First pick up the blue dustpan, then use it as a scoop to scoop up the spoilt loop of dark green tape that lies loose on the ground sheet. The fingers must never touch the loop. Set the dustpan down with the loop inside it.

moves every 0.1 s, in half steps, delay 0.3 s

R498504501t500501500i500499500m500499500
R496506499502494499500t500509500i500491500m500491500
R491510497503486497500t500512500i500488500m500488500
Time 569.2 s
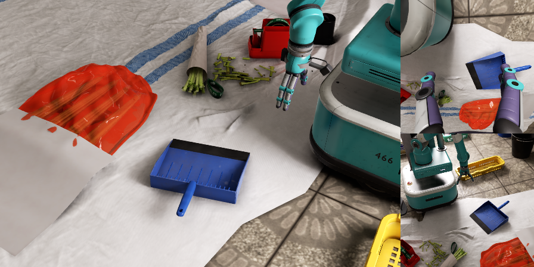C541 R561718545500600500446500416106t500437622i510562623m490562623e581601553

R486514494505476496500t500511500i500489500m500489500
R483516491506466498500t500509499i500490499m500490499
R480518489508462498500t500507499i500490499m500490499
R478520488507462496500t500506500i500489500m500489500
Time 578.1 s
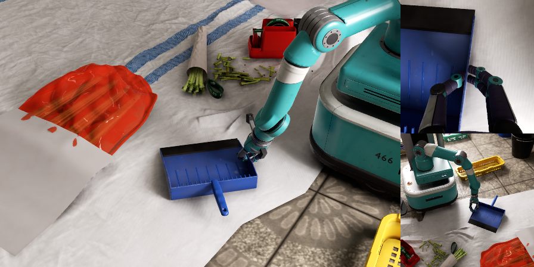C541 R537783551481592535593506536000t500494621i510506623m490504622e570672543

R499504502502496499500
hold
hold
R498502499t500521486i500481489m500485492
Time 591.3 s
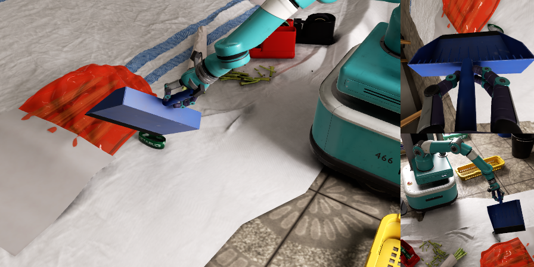C541 R483721542436575516576560526016t500485621i510515622m490515622e569643550

R547528511522476489500
R545526511522476489500
R547526511524474489500
R547526511524474489500
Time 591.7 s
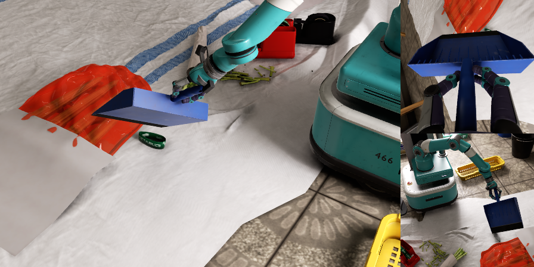C541 R489721543437576517575553540016t500485621i510515622m490515622e570637551

R548528513524476489500
R547526511522476489500
R547526511522476491500
R548526513522476491500m500479491
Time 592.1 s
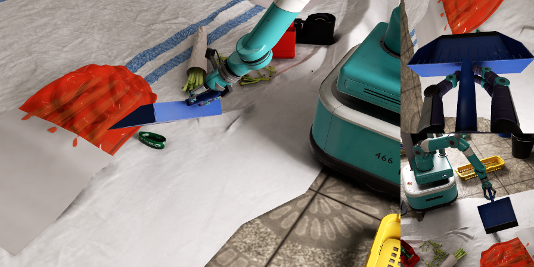C541 R499726545440578518570540559016t500485621i510514622m490515622e572633550

R548528513524476489500
R550526512524474489500
R550526512522476489500
R540522509519480492500
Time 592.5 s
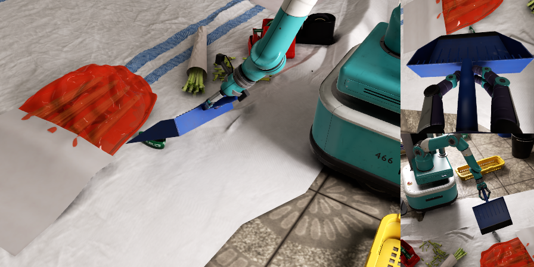C541 R509731548443580520561525575016t500485621i510514622m490515622e573632549

R531520507515484493500
R518512505510490497500
hold
hold
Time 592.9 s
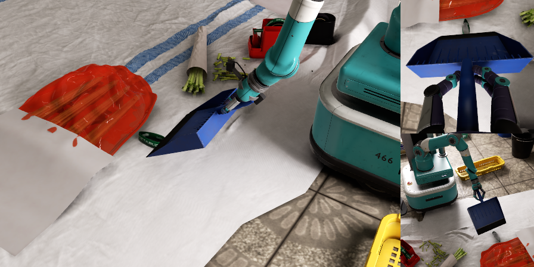C541 R520736551446581523546506588016t500485621i510514622m490515622e573632548

hold
hold
hold
hold
hold
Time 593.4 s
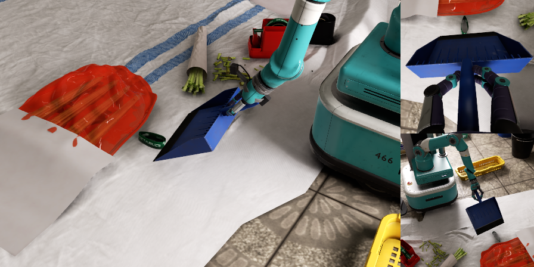C541 R523738551446581524542502591016t500485621i510514622m490515622e574632547

R499516498500502500500
R501532496501504502500
R500548492501506502500
R501560489501506502500
R512572486502504506500
R524578484505500511500
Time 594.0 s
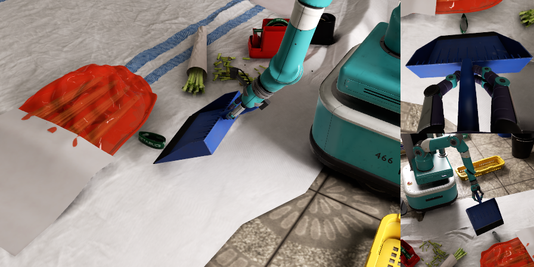C541 R523742551446581525544502590016t500485621i510514622m490515622e573635547

R527582486508498512500
R524586489509498510500
R519590492507500510500
R509586495507498508500
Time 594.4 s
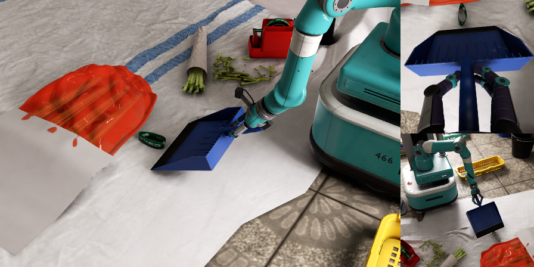C541 R526756548443577528546502589016t500485621i510515622m490515622e571648541

R483556507504498505500
R458524519
R445506527500500500500
R444504528
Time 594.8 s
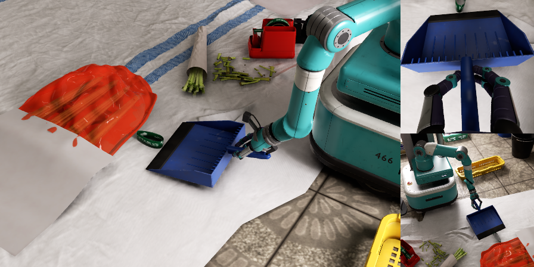C541 R528773547438572532545500589016t500485621i510515622m490515623e573667536

R444504528
R444504528500500500500
R444504528
R443504526
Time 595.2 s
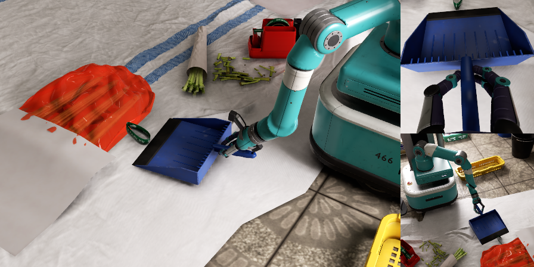C541 R518774552437571532545500589016t500485621i510515622m490515623e571672542

R443506526
R441506526500500500500
R441506526
R440506524
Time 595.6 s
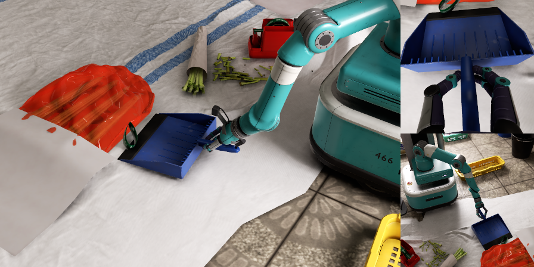C541 R506774558437571532545500589016t500485621i510515622m490515623e568676549

R448508520m500477490
R457508515501500502500
R473506508
R486506502500498500500
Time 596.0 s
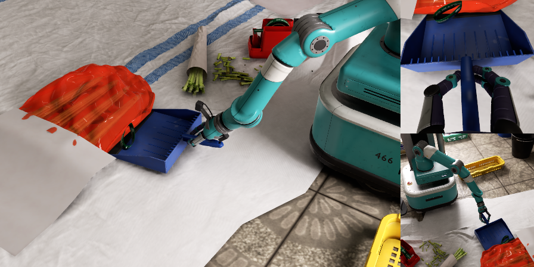C541 R495775564437571532545500589016t500485621i510515622m490515623e568683555

hold
hold
R493506498499500498500
hold
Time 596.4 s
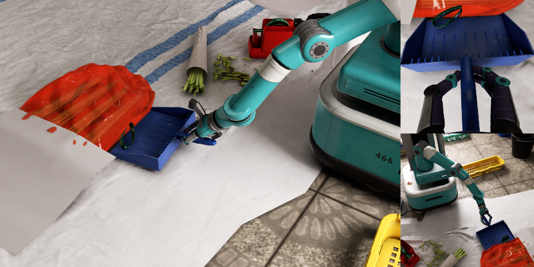C541 R491775566436570532545500590016t500485621i510515622m490515623e570689558

hold
hold
hold
R510506493502502501500
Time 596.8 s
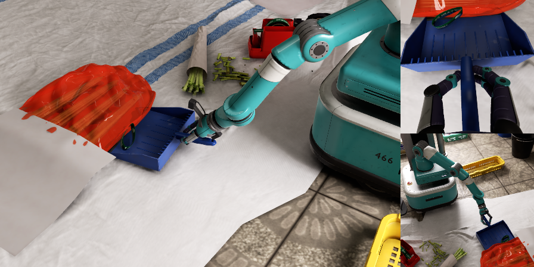C541 R491775565436570532544500590016t500485621i510515622m490515623e570688558

R529506485504502507500
R545504476506500513500
R553502469507500515500
R557498468506500513500
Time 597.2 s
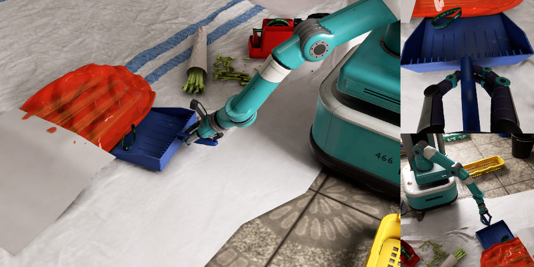C541 R493775565436569533545499589016t500485621i510515622m490515623e569688557

R556496471505500509500
R556492471504500505500
R554486471503500503500
R548476471503502503500
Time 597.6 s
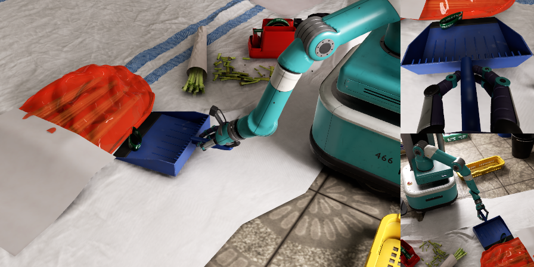C541 R504774559429561536545500589016t500485621i510515622m490515623e570682550

R539464471504502507500
R527454473505504511500
R517456472505504511500
R517490472504506505500
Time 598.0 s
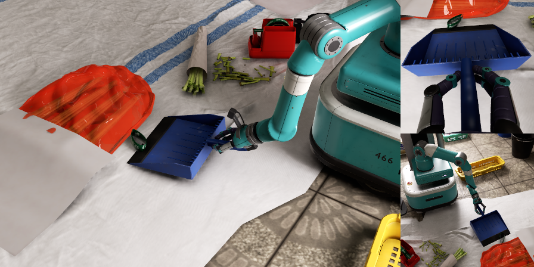C541 R514771554428559537545500589016t500485621i510515622m490515623e571676542

R521528473499506498500
R519540480494504487500
R511532488488502481500
R505528496486500475500
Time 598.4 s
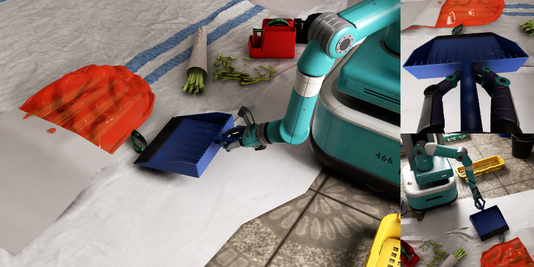C541 R520764547426554541548499588016t500485621i510515622m490515623e574670534

R504528499486500473500
R503528497486500473500i500477489m500476488
R503528497486500473500
R503526497487500477500
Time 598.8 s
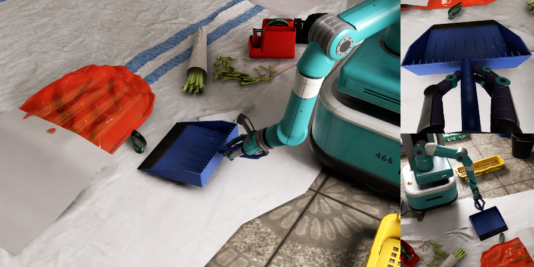C541 R522770545435567537549499587016t500485621i510515622m490515623e575671534

R501520498488500483500
R502512499493500490500
hold
R498502499499500498500
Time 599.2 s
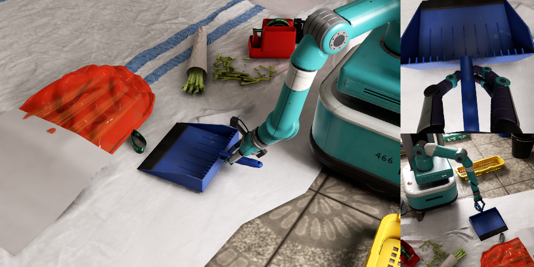C541 R523776545448580530549500587016t500485621i510515622m490515623e572670538

R498502499
hold
R498500499
R492480494500502500500
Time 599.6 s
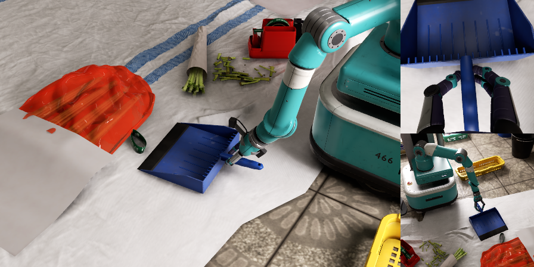C541 R524776544450582528549500587016t500485621i510515622m490515623e571670539

R486454489501504502500
R483428484499504504500
R478410482500506506500
R475402478500508506500
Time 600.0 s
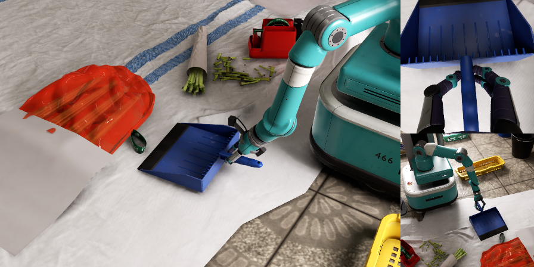C541 R523773544450581529550500587015t500485621i510515622m490515623e571668539

R472402477498510507500
R464406477491514511500
R456414478486518515500
R452428479480522517500
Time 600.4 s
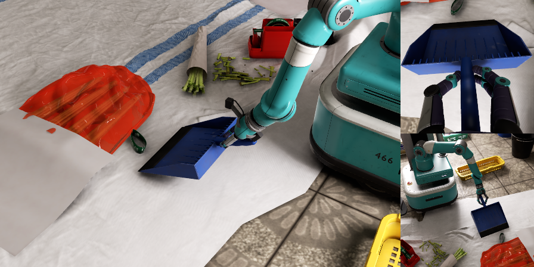C541 R519754540448580531554502584015t500485621i510515622m490515622e572654537

R452442481476524518500
R455454482474522518500
R456462484474522518500
R456468486474522518500
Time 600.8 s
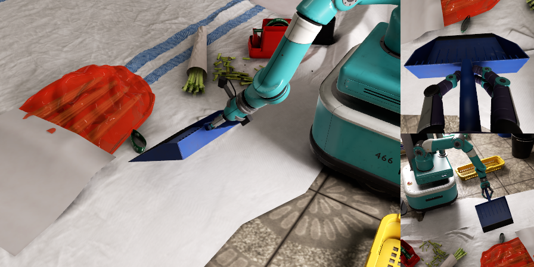C541 R510737536444578529563517575015t500485621i510515622m490515622e574642538

R456472486474522518500
R456474486472522517500
R459474487472522517500
R458474486474520516500
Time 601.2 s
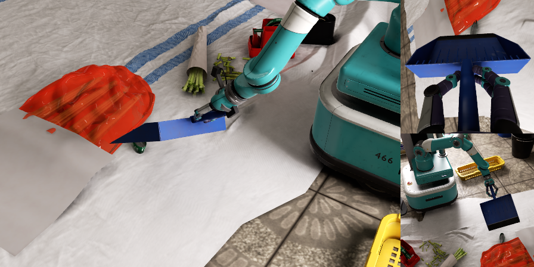C541 R501729533439576524571538559015t500485621i510515622m490515622e574640540

R458476486474520518500
R463480488477518515500
R470484490483514512500
R481492493492508507500
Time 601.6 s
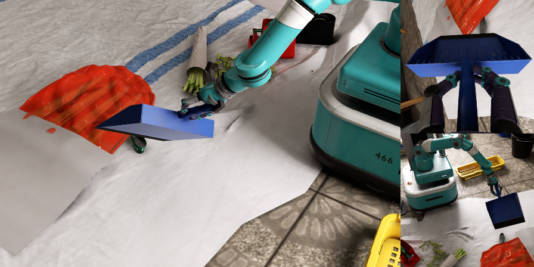C541 R493723530434573519573557538015t500485621i510515622m490515622e573640542

hold
R496500499501500502500
hold
R498502499501500502500
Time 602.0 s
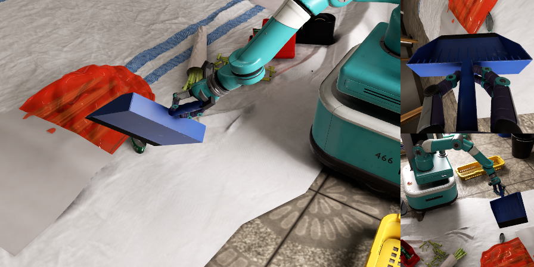C541 R488721529431570518572565526015t500485621i510515622m490515622e572642542

R498502499
hold
R496500499501500502500
hold
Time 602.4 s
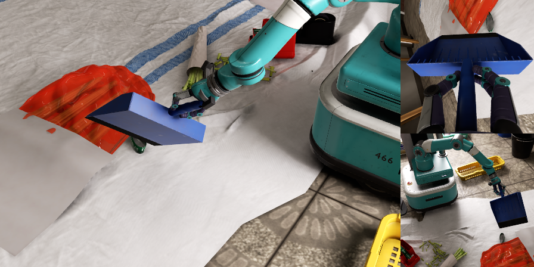C541 R488721529430570517571565526016t500485621i510515622m490515622e572642542

R490502503
R483504512
R470504524
R459504531
